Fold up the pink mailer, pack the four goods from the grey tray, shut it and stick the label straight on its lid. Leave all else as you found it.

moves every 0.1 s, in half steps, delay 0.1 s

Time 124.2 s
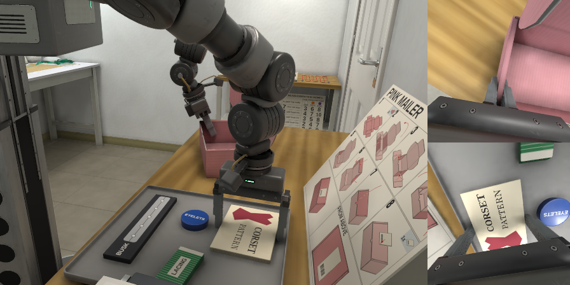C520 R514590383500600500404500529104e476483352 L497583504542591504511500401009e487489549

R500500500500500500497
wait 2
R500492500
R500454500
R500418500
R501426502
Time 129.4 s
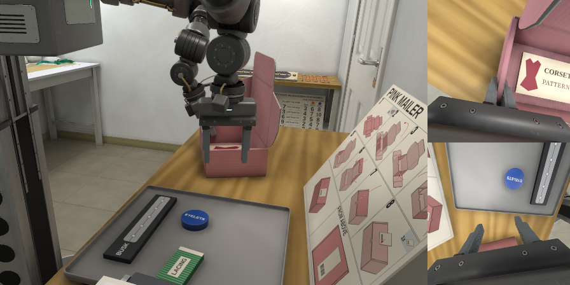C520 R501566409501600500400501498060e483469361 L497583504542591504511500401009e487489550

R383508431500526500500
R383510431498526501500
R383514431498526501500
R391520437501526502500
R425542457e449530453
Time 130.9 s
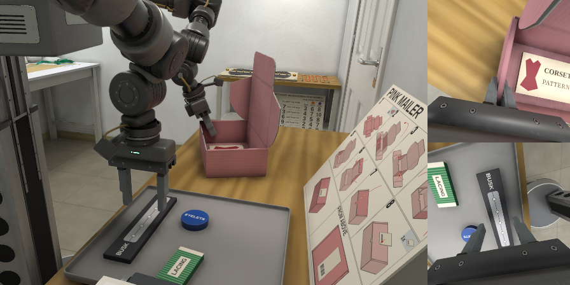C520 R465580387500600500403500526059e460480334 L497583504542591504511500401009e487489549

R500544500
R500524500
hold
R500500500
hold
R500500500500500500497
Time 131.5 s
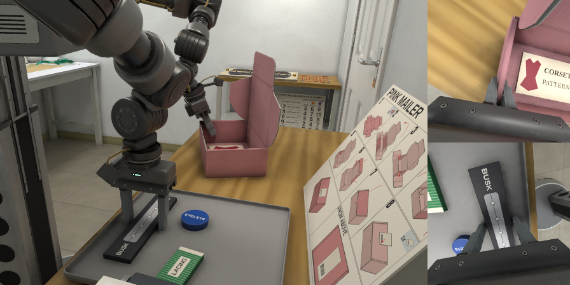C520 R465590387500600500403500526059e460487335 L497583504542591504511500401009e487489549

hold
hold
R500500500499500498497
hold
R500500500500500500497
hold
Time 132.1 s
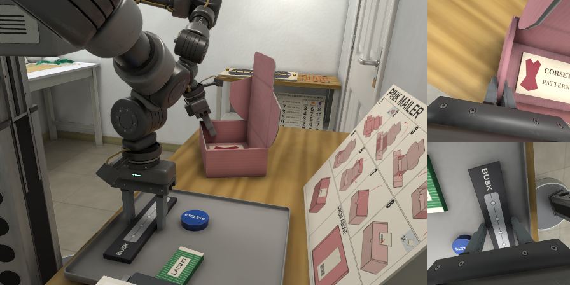C520 R465590387501600500403501526053e460487335 L497583504542591504511500401009e487489549

R500498500500500500497
hold
hold
R500474500
R500430500
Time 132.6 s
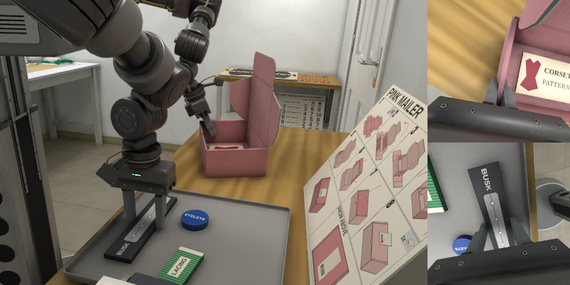C520 R465590387501600500403500526049e460487335 L497583504542591504511500401009e487489550

R500418500e499444492
R498450501e501464497
Re503488503
hold
hold
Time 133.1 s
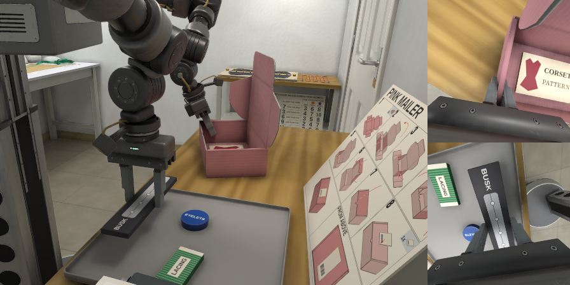C520 R465578387501600500403501526049e460479334 L497583504542591504511500401009e487489549

R545488523500490500500
R591476548500480500500
R620470564500474500500
R622472565500474500500e569472576
R622470563500474500500e566468579
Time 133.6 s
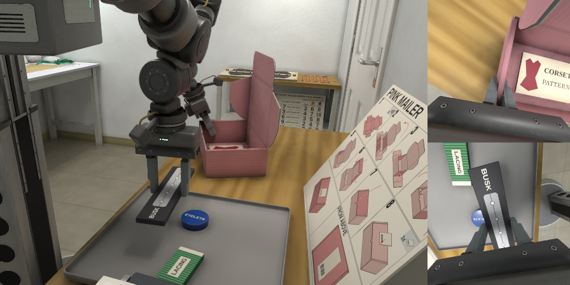C520 R479575394500600500401500515049e469476342 L497583503542591504511500401009e487489549

R617470563500476500500e561470583
R609472570499474498500
R600474581499474498500
R574482604499482498500
R543488620
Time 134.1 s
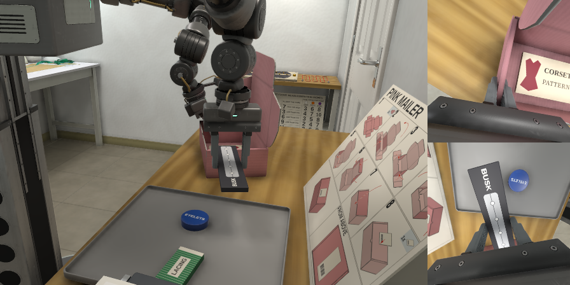C520 R508568411500600500400500493049e484470363 L497583504542591505511500401009e487489549

R512494633
R495498634500500500500e531506616
R488500637e524504620
R487500635e516508621
R488500637e509512623
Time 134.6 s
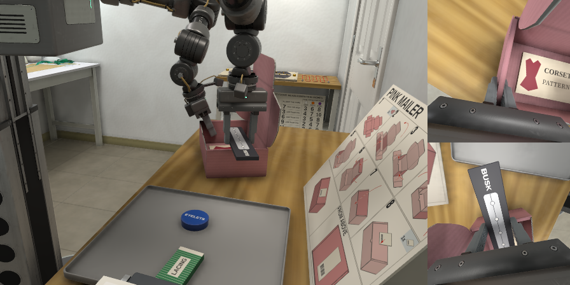C520 R512567440500600500401500489049e493471393 L497583504542591504511500401009e487489549

R488506632e498514623
R491530608e492530606
R492558578e487542584
R495584542
R501590515
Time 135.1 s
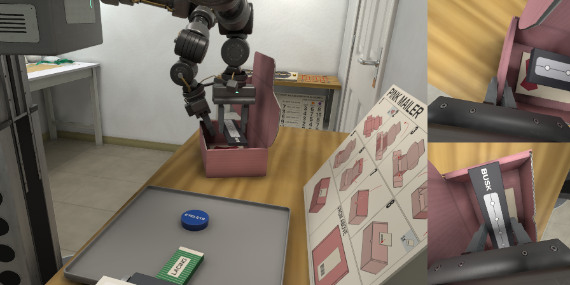C520 R509572473500600499401500489049e493477421 L497583504542591504511500401009e487489549

R501574497
R501548496501500497515
R499522498
hold
hold
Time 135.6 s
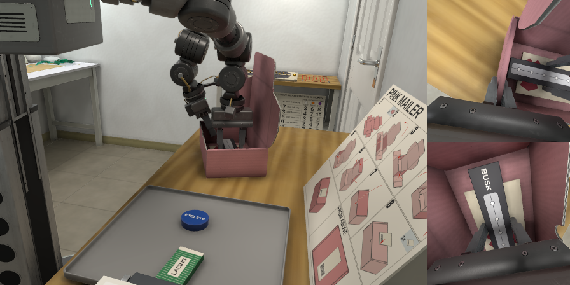C520 R510588475501600500401501490053e491488425 L497583504542591504511500401009e487489550

hold
hold
R500450500
R501402496
R503384472
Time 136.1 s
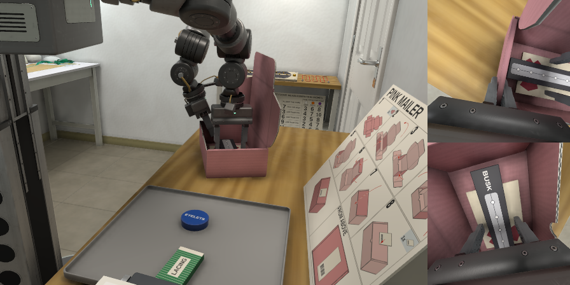C520 R510582475501600500401501489064e491486424 L497583504542591504511500401009e487488550

R501404439e516428427
R505440399e511444398
R508474371
R509494354
R509498354
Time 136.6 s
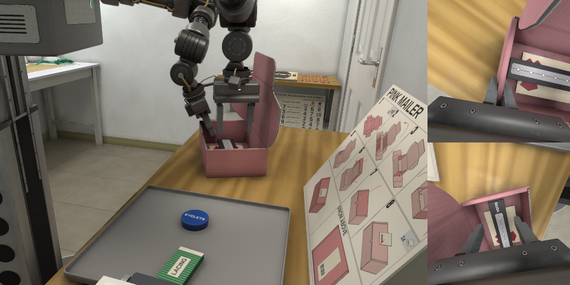C520 R511566454501600500401501489064e494471404 L497583504542591504511500401009e487489550

R507498355
R503498356499500503491
R492500360499506503500e462486384
R479502358500512500500
R462504363500522500500
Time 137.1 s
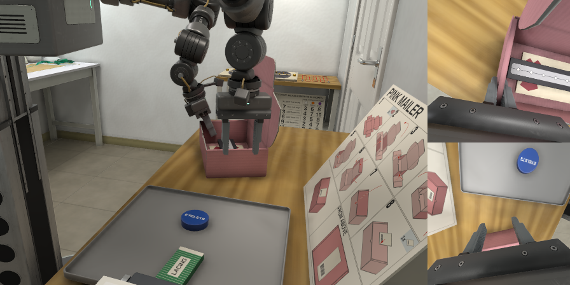C520 R511565418500600500400500492055e488469372 L497583504542591504511500401009e487489550

R448506366500528500500
R441508370500532500500
R437508371500532500500e412502390
R435508372498532501500e407502402
R438508373498532501500e401504408
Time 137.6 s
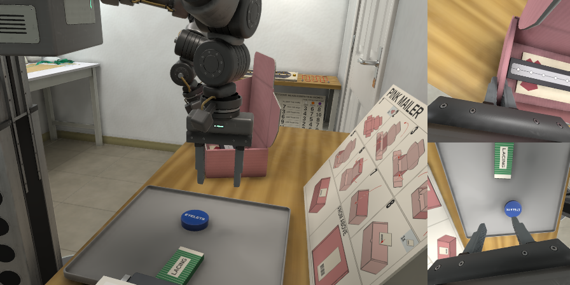C520 R498567384501600500401501517055e469470342 L497583504542591504511500401009e487489550

R438510373500532500500e392504415
R441516378500532500500
R458538417500522500500
R478560457
R496548489
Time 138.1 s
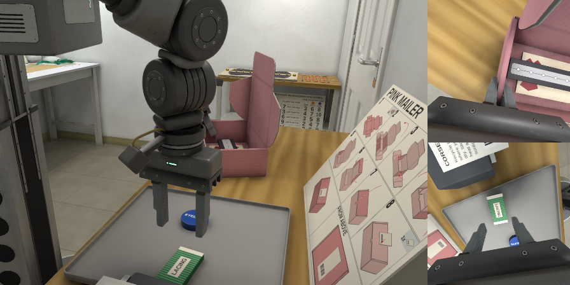C520 R485571358501600500408501539055e445472323 L497583503542591505511500401009e487489550

R502520499
hold
hold
hold
R500500500
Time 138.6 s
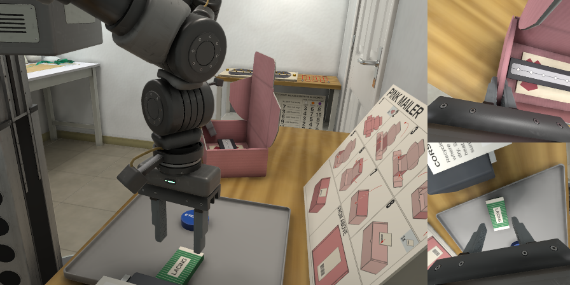C520 R484577357501600500408501539055e445475323 L497583504542591504511500401009e487489550

R500506500
R499534498
R499562496
R499564496
R499546498
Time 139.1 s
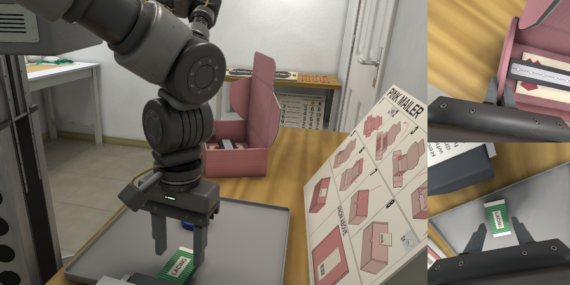C520 R484586356500600500408500539055e447478324 L497583504542591504511500401009e487489550

R500524500
hold
hold
hold
R500500500500500500497
hold
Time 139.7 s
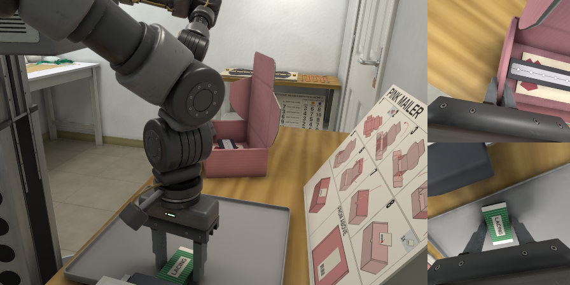C520 R484590356500600500408500539055e448481325 L497583504542591504511500401009e487489550

hold
R500500500500500500497
hold
R500500500500500500497
hold
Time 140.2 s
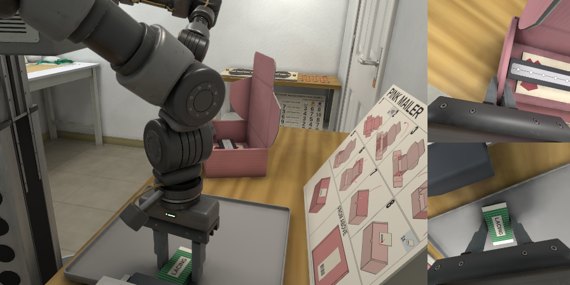C520 R484590356500600500408500539050e448481325 L497583504542591504511500401009e487489550

R498498501500500500497
hold
R500498500500500500497
hold
hold
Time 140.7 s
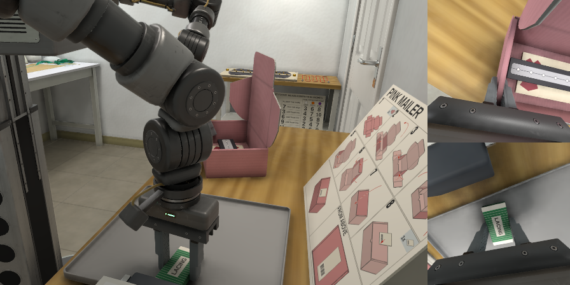C520 R484590356500600500408500539044e448481325 L497583504542591504511500401009e487489550

R500476500
R498430501e486462488
R498418501
R498450501
R498486501
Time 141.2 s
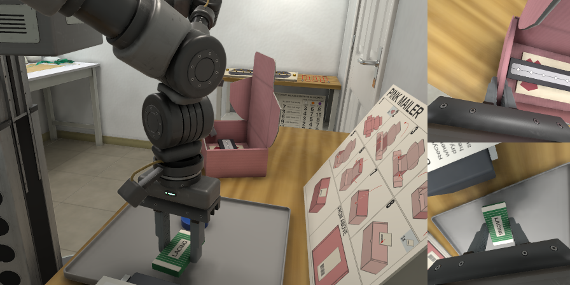C520 R484580356501600500408501539044e446475323 L497583504542591504511500401009e487489550

hold
hold
R525490544500488500500
R549480591500476500500
R565474622500470500500
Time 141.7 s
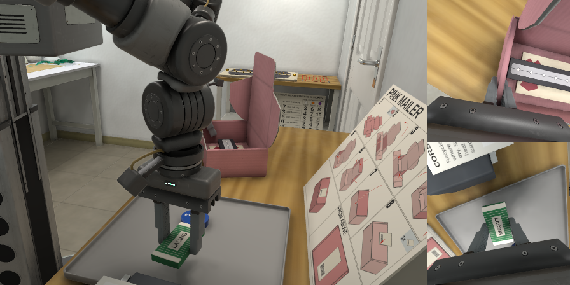C520 R485578358500600500407500537044e447475324 L497583503542591505511500401009e487489550

R564476620498470501500e599484579
R564476618500470500500
R561474617500470500500
R561474615500470500500
R560476619500468500500
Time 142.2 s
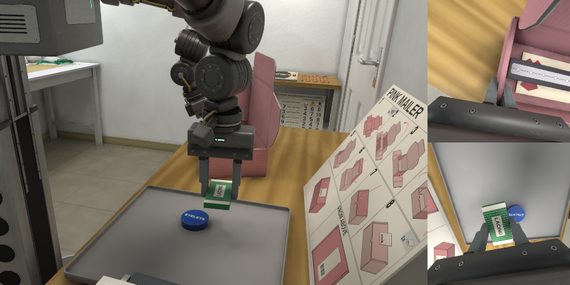C520 R501572388500600500401500512044e471472344 L497583504542591504511500401009e487489550

R553478624500470500500e568484606 L500500500
R539484626500476500500e559486611
R524488631501486497500
R507494632
R496496636
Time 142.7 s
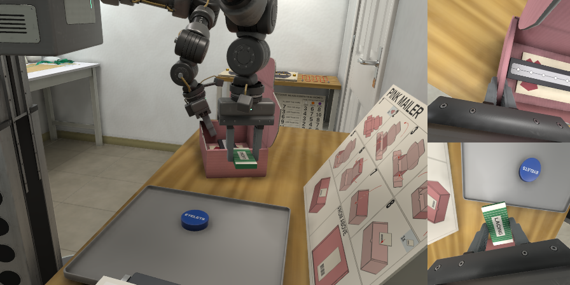C520 R513567419500600500401500490044e488469371 L497583504542591504511500401009e487489549

R491498633500500500500
R489500634
R489502634e515506623
R489500634
R488504632
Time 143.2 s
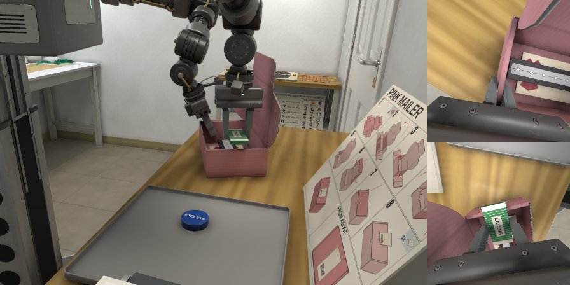C520 R511567449500600500401500490044e494472400 L497584504542591504511500401009e487489549

R488520618
R491544595
R495570556
R499582521
R500570500
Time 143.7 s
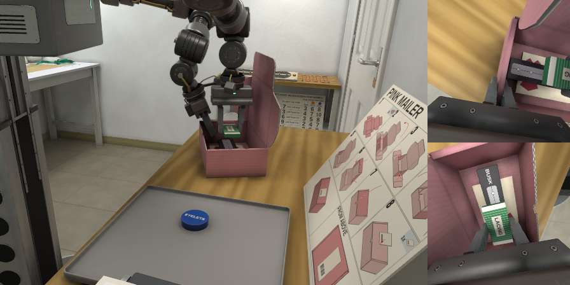C520 R509575479500600500401500489044e492480427 L497583504542591504511500401009e487489549

R501548496500500500515
R500522500
hold
hold
hold
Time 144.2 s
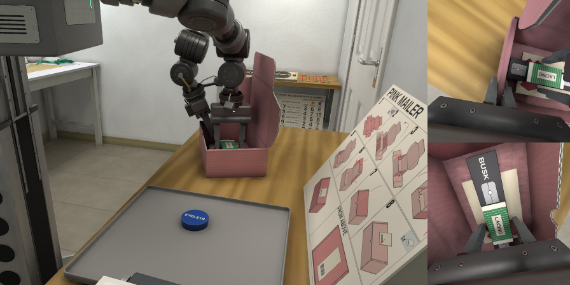C520 R509585479500600500401500489059e490488429 L497583504542591504511500401009e487489549

hold
hold
R500450500e507460489
R500404494e513426475
R502392461
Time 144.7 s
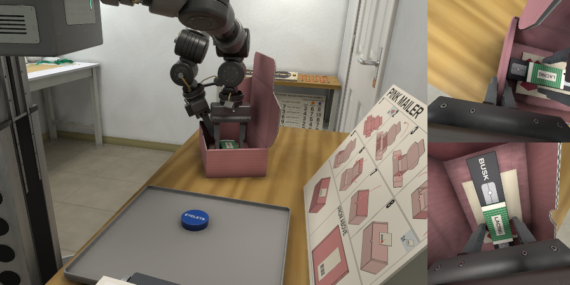C520 R509583479500600500401500489059e491486428 L497584504542591504511500401009e487489550

R504420421
R508456384
R511484366
R509498358e500486370
R508498356e491486368
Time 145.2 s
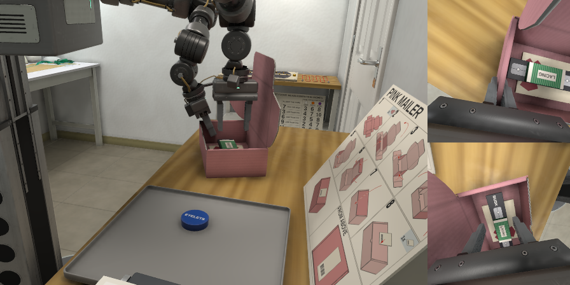C520 R510566459501600500401501489059e494472406 L497584504542591504511500401009e487489550

R507498359e480488374
R502500358500500500506e472488375
R488500361
R470502363
R442508374
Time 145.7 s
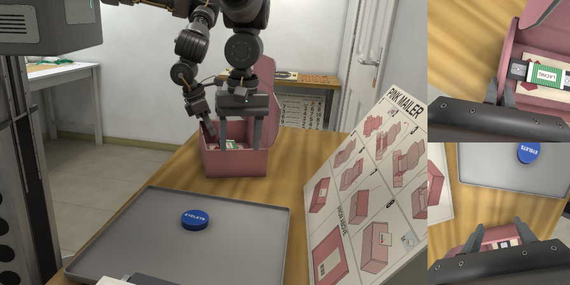C520 R511565424501600500401501489065e489469374 L497583504542591504510500401009e487489550

R422512384
R409516395
R410524403e429510403
R435546435
R469560470
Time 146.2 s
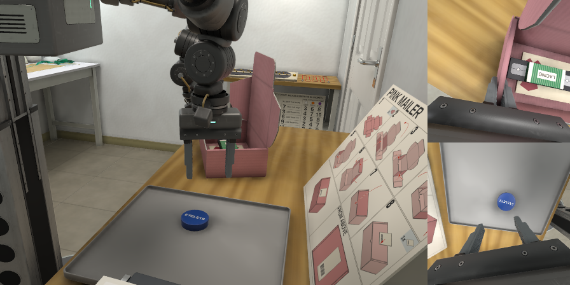C520 R492569395501600500401501489065e472471345 L497583504542591504511500401009e487489550

R491548492
hold
R501502502
hold
hold
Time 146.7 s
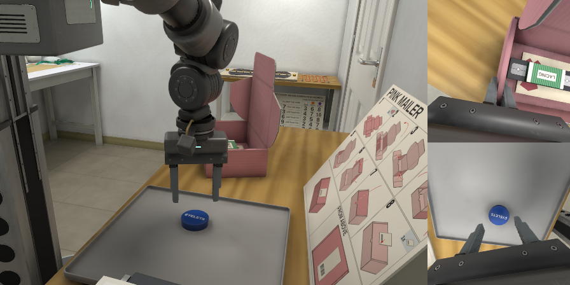C520 R489578391500600500401500489065e469476342 L497584504542591504510500401009e487489550

R501532497
R501562496
R500566494
R501546497
R500524500
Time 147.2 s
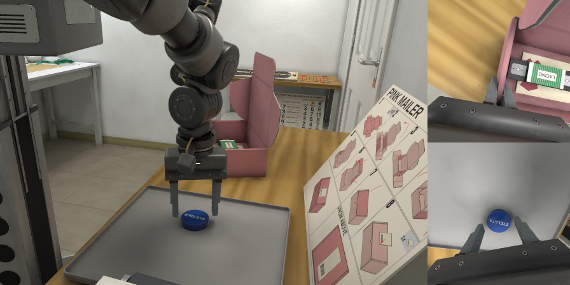C520 R488587390500600500401500489065e470482343 L497584504542591504511500401009e487489550

R498510501
hold
hold
R500500500500500500497
hold
hold
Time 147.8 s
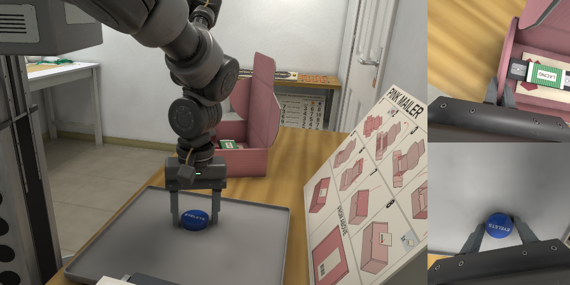C520 R489590390500600500401500489065e470485344 L497583504542591504511500401009e487489550

R500498500500500500497
hold
R500500500500500500497
R498500501
R498500501500500500497
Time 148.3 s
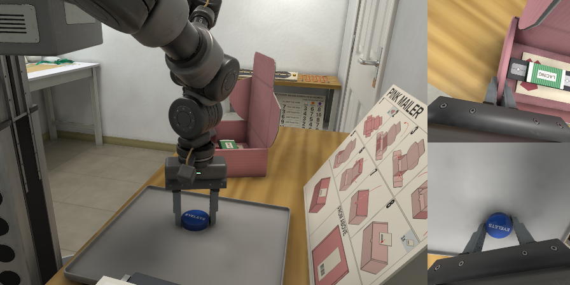C520 R489590390500600500401500489056e470485344 L497583504542591504511500401009e487489550

hold
R500500500500500500497
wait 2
R500492500
R500452500e500464494
R500416500e495442485
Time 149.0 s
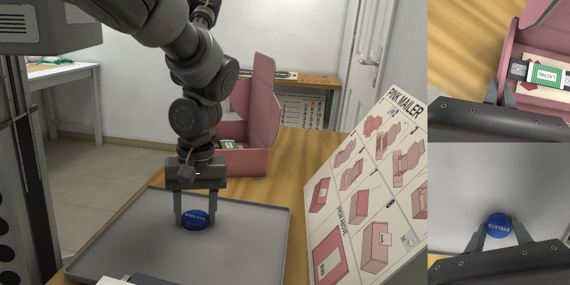C520 R489590390500600500401500489053e470484344 L497583504542591504511500401009e487489550

R500428500e497450490
R498468501e499478496
hold
hold
hold
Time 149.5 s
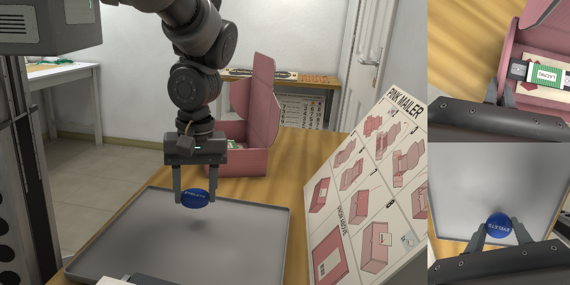C520 R488578390500600500401500489053e469476342 L497583504542591504511500401009e487489550

R538482534
R577464568
R601454591
R595458597
R577464607
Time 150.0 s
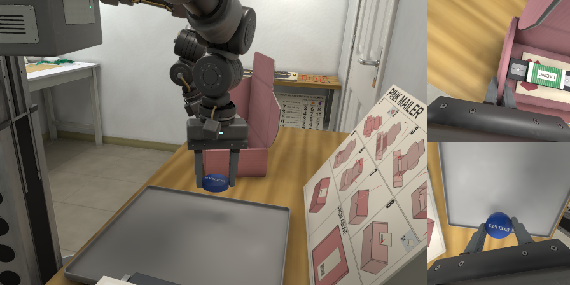C520 R501572400500600500401500489053e478473353 L497583503542591504510500401009e487489549

R556472619e556484612
R529482629e550492614
R509492636e540498617
R495498640
R490504636
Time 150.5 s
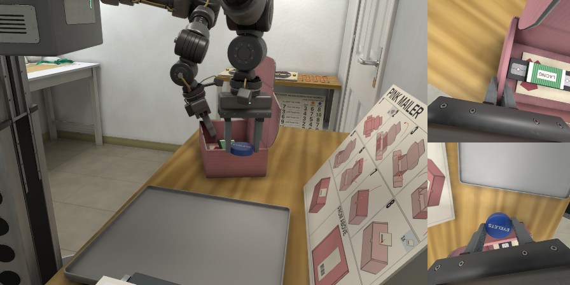C520 R513566430500600500401500489053e491470381 L497583504542591505511500401009e487489549

R490520623
R492542604
R495568563
R497584524
R498572501
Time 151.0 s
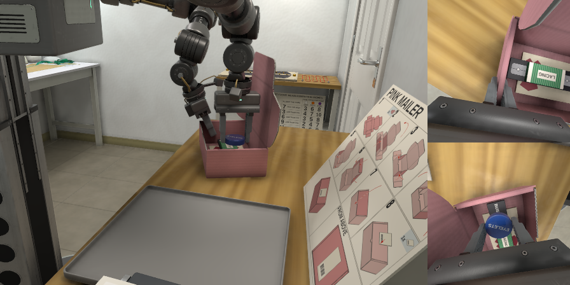C520 R511572457500600500401500489053e494478407 L497583504542591504511500401009e487489549

R499548496502500499516
R500522500
hold
hold
hold
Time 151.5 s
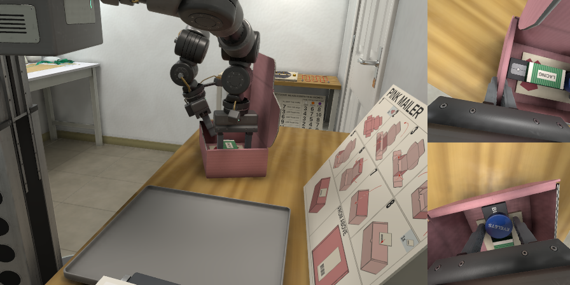C520 R511585459500600500401500489067e493486408 L497583504542591504511500401009e487489549

hold
hold
hold
R500458500e505464496
R499418498500500500460
R499396490502500499460
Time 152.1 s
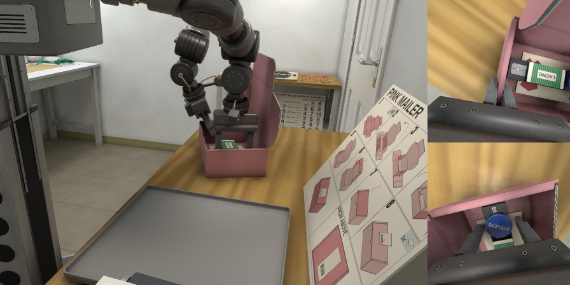C520 R511583459500600500401500489069e493484408 L497584504542591504511500401009e487489550

R499406477504502499460
R502434447512508498500
R504464421521512500460
R504486402527514500460
R510488400531514498500e457506342
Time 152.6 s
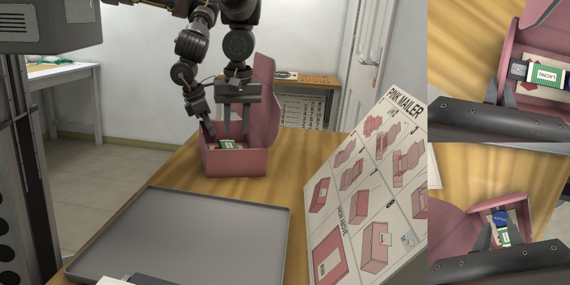C520 R511564450502600508400502494025e493472390 L497584504542591504511500401009e487489550

R520486412531512498500
R535482426531512498500
R550480442534512500500
R562478452534510501500
R570478463533508504500
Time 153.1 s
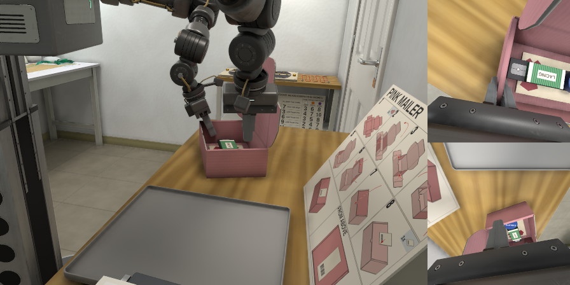C520 R516560430505595531400504505000e481475357 L497583503542591504511500401009e487489550

R574480476530508509500
R580488499523506518500
R578494527516502524500e555496598
R550498557509500516500e548494589
R515498571503500501500
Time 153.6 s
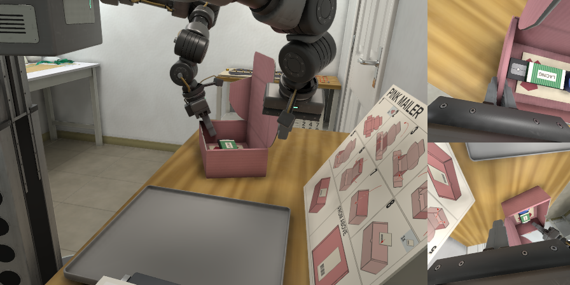C520 R536556425497584555401490511000e483477362 L497583503542591505511500401009e487489549

R478500549499500485500
R461498515497502478500
R454498494498502475500
R454498496499502477500
R459500505494502477500
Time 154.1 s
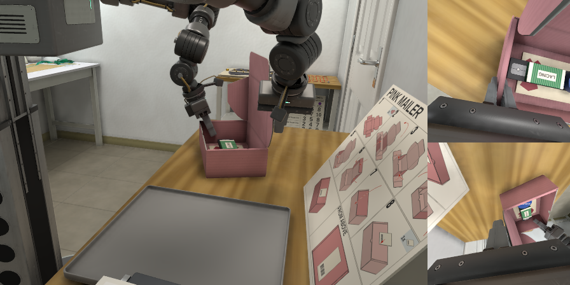C520 R533556434506584555401500511000e482478360 L497583504542591504510500401009e487489550

R463498514492502475500
R464498518491502473500
R464498520491502473500
R468500525488504477500
R473500534486506477500
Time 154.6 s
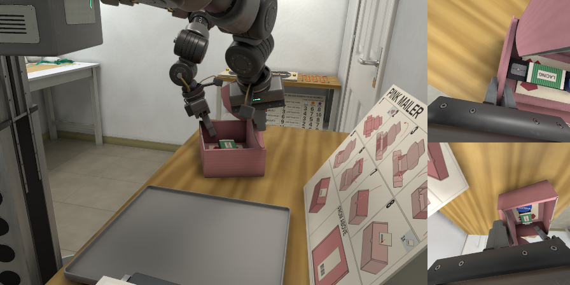C520 R524555437525583549403522513000e477480351 L497583504543590504509500400009e487489550

R478500541486508477500
R478500543484508476500e532496553
R486500540484510478500e537494562
R493500538486508483500e536494566
R502500525491506490500e525494551
